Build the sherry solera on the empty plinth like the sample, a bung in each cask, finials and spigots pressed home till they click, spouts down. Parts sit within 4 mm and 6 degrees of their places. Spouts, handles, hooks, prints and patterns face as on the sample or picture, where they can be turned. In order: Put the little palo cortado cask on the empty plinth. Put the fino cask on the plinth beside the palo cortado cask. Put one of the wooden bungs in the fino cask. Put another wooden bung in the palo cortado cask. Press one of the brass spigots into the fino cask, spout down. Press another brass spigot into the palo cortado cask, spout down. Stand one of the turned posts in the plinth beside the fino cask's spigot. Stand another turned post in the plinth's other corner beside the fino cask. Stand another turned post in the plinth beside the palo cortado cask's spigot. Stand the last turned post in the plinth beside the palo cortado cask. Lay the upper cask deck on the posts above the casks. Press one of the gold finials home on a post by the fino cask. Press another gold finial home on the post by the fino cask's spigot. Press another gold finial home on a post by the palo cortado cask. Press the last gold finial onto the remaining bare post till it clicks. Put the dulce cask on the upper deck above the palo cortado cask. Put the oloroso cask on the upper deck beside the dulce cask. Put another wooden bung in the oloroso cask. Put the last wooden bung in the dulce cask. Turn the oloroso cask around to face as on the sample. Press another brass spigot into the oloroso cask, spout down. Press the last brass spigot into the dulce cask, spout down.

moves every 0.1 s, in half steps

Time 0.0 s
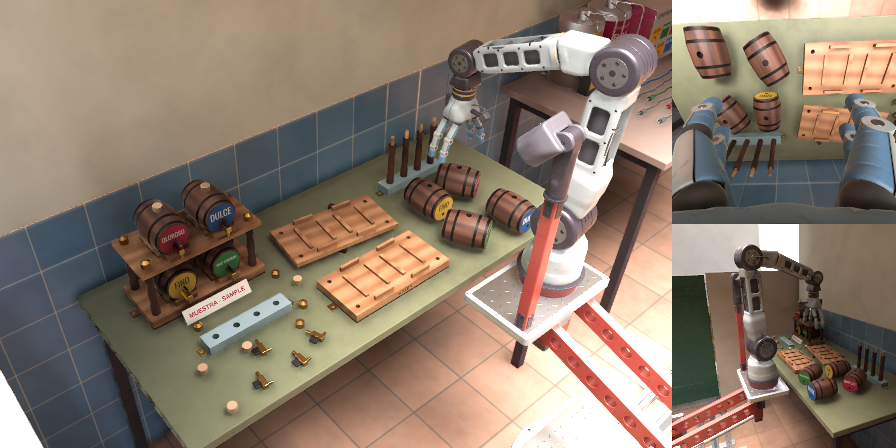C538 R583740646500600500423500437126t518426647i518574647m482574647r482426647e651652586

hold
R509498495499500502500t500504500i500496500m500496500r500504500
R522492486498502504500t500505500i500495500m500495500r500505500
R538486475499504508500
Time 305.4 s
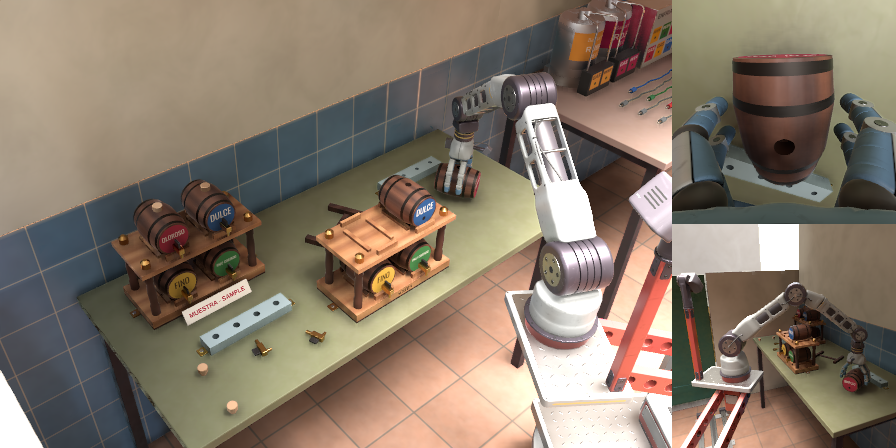C538 R600809707500600499464499407120t518432647i518568647m482568647r482432646e619694631

R500514500
R500506500
hold
R500500500
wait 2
Rt500504500i500497500m500497500r500504500
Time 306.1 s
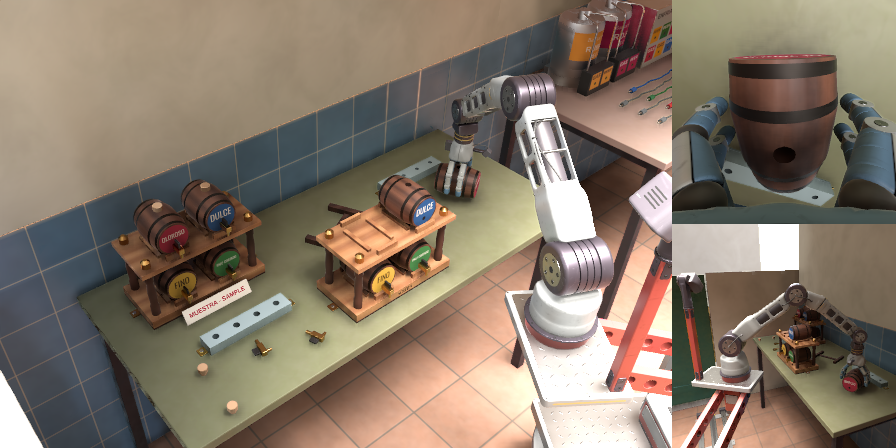C538 R600810707500600499464499407120t518432647i518568647m482567647r482433646e619695632

Rt500507500i500494500m500494500r500507500
Rt500510500i500491500m500491500r500510500
Rt500509500i500490500m500490500r500510500
Rt500507500i500490500m500490500r500505500
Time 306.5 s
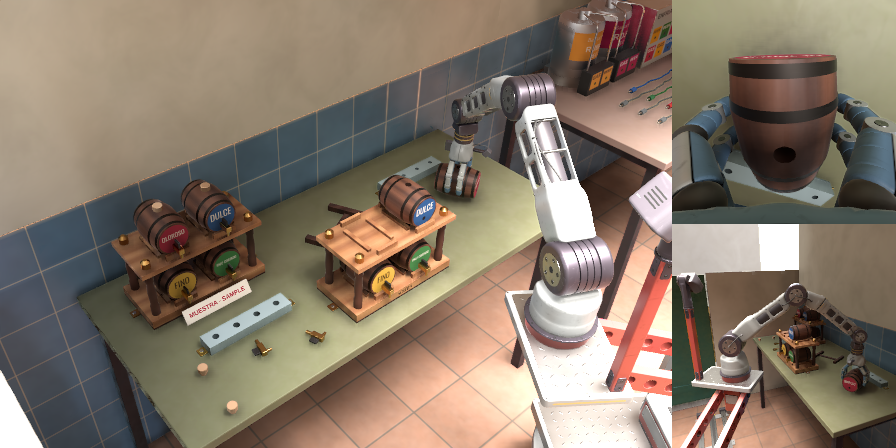C538 R600810707500600499464499407099t518443647i518558647m482558647r482443646e619695632

Rt500505500i500496500m500496500r500501500
Rt500500501i500492501m500491501r500511501
Rt500513501i500474500m500473500r500531499
Rt500527500i500456495m500456495r500547494
Rt500530499i500453494m500452493r500551492
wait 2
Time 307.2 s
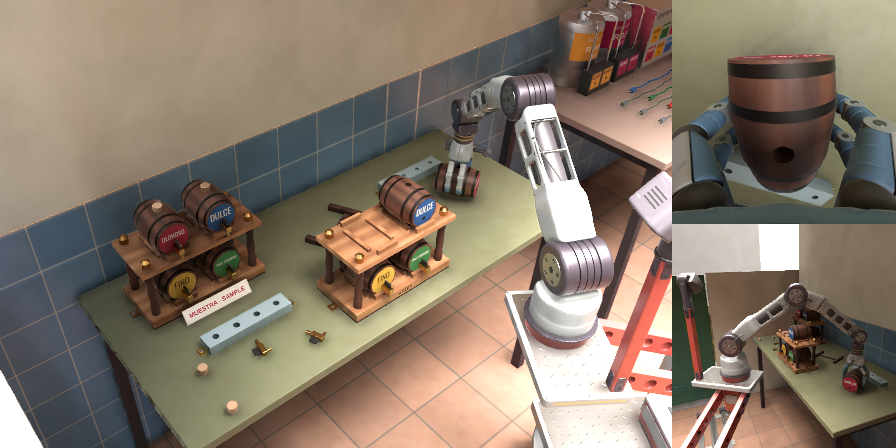C538 R600810707500600499464499407095t518444648i518555647m482555647r482444647e619695632

R495482496502502501500
R491462491502508501500
R480438486500518500500
R472428480500528500500
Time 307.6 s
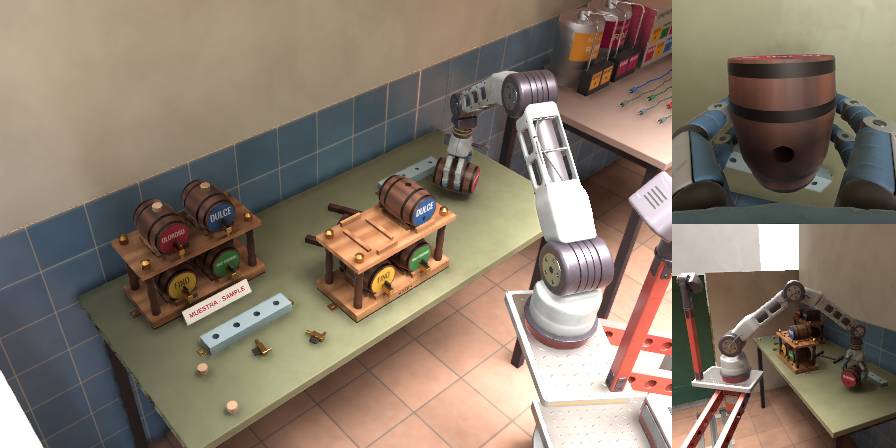C538 R597802705500600500456500410095t518444648i518555647m482555647r482444647e618692629

R465418475500534500500i500455494m500454493r500549492
R464416473500538500500
R464420473500540500500
R467422472500542500500
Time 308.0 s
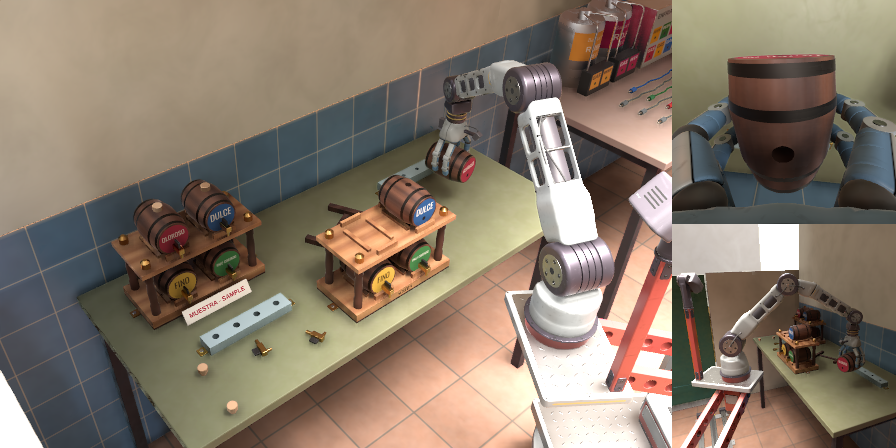C538 R590786700501600500434501425095t518444648i518555647m482555647r482444647e616683621

R468426474499540502500t500528499i500456494m500455494r500548493
R467428476499540502500
R471430478498540499500
R471432478498540499500
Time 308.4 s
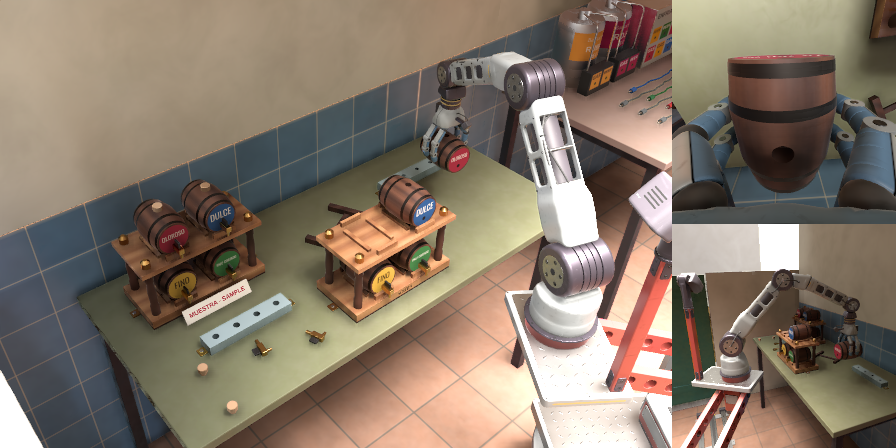C538 R584772695501600500415500447095t518444648i518555647m482555647r482444647e615677614

R472434479500540500500
R472438479500540500500
R472438479500540500500
R474438479499542502500
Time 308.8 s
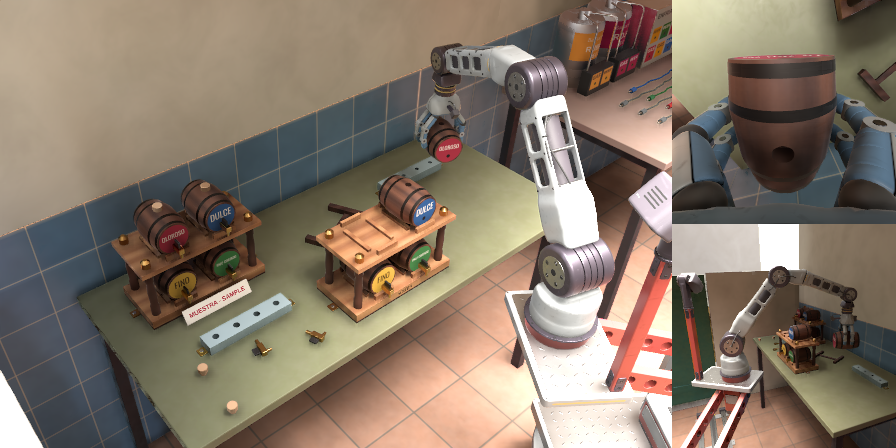C538 R578760691501600500404501473095t518444648i518555647m482555647r482444647e614674608

R473438477499542502500
R472442479500540500500
R472444479500540500500
R472446474500540500500
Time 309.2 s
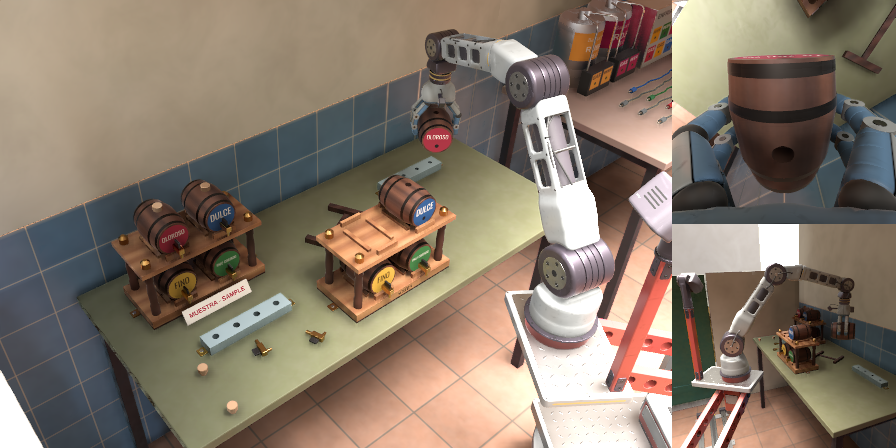C538 R573748686500600500400500502095t518444648i518555647m482555647r482444647e613671603

R469450471500540500500
R468454468500540500500
R467458465500540500500
R467462461500540500500
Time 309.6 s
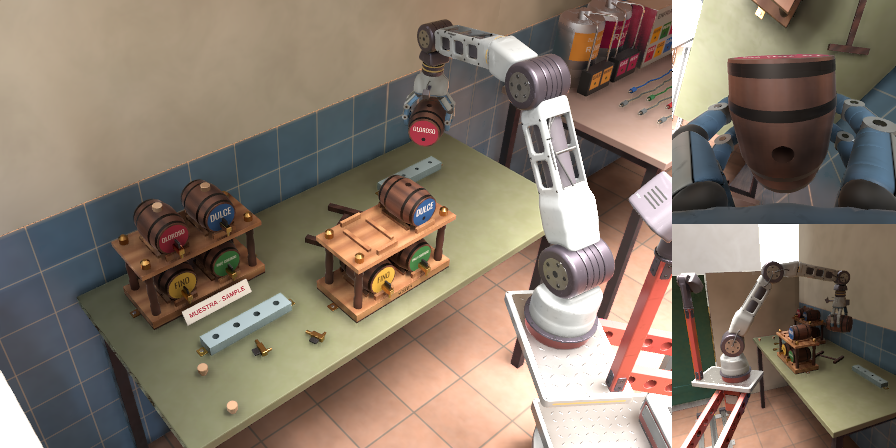C538 R566740680501600500404501529095t518444648i518555647m482555647r482444647e612668599

R464468457499540502500
R465474456499540502500
R464480453498540499500
R465484451500540500500
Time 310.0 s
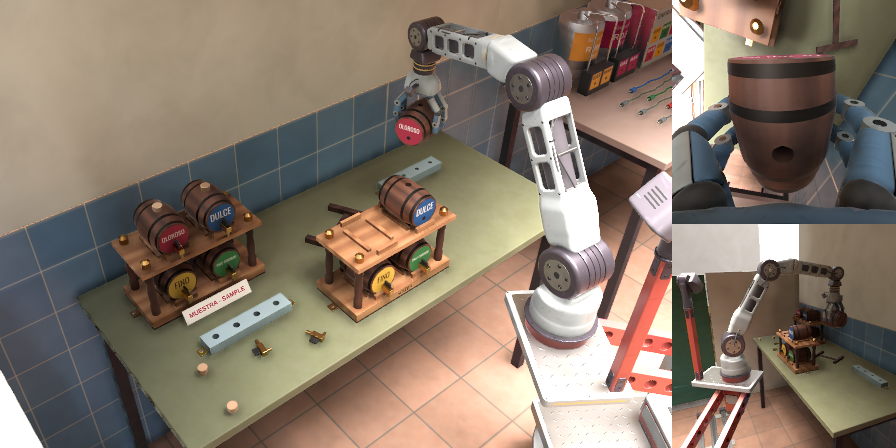C538 R559735670501600500416501555095t518444648i518555647m482555647r482444647e611666593

R463488450500540500500
R466492449499542502500
R464496449500542500500
R465498447500540500500
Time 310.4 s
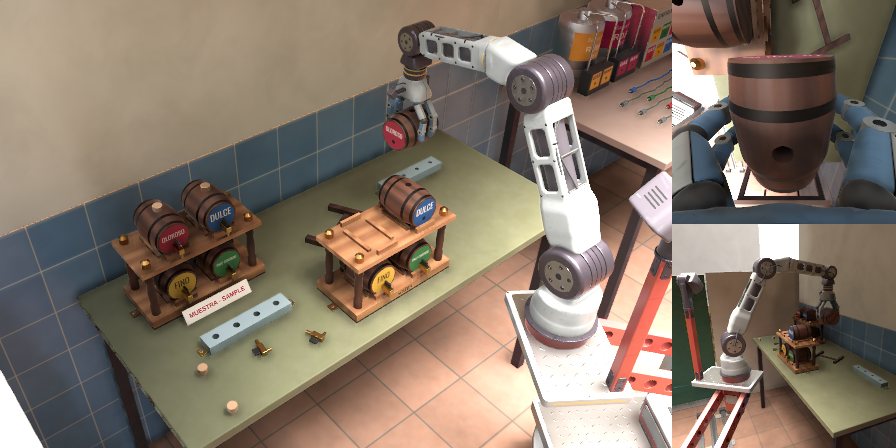C538 R552734660501600500436500577095t518444648i518555647m482555647r482444647e610663587

R464498449498540499500
R467496448499540502500
R465498447499540502500
R463498446500540500500
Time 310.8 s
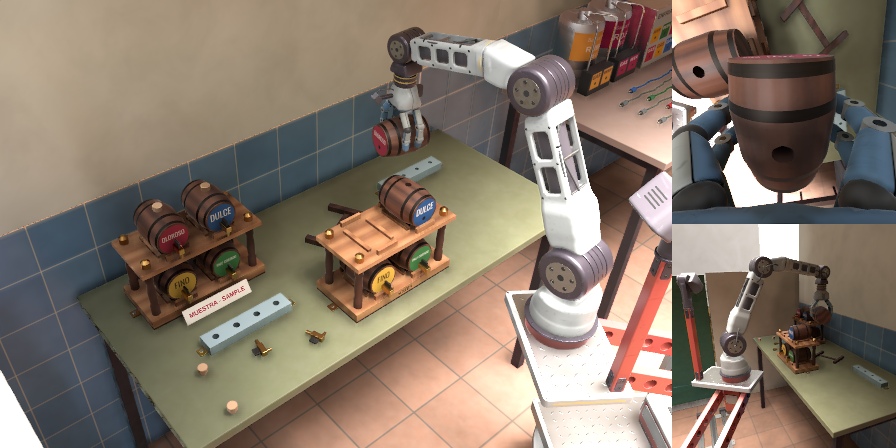C538 R545734650500600500460500591095t518444648i518555647m482555647r482444647e609662582

R462500448498540499500
R463498446500540500500
R463498446499540502500
R462498443500542500500
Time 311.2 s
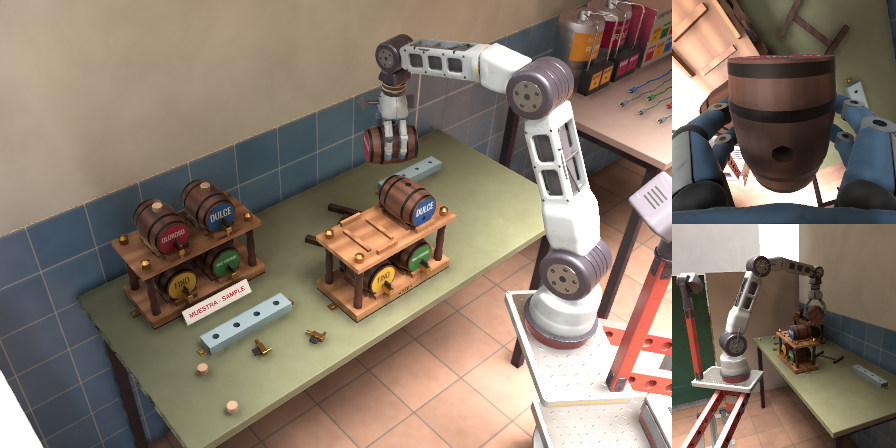C538 R537734639500600500487500599095t518444648i518555647m482555647r482444647e607661578

R462498443500542500500
R461498441500540500500
R461498441499540502500
R461498441497540501500
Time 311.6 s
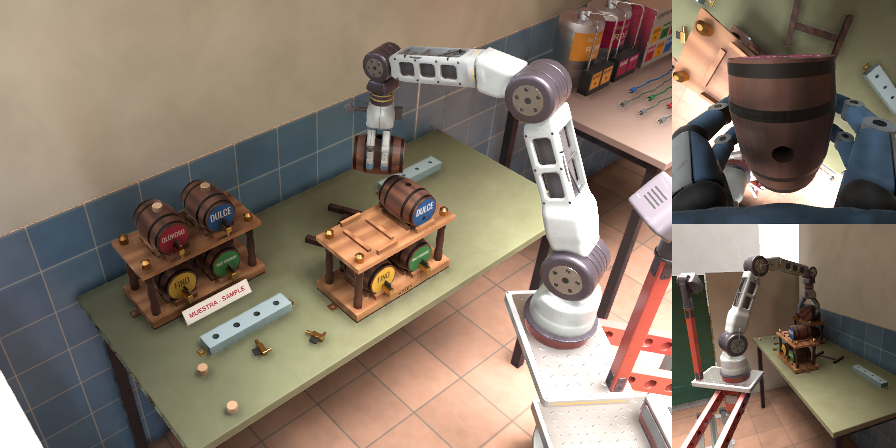C538 R529734627500600500516500599095t518444648i518555647m482555647r482444647e606660574

R460498438498540499500
R460502438500540500500
R463510432500540500500
R468520430500542500500
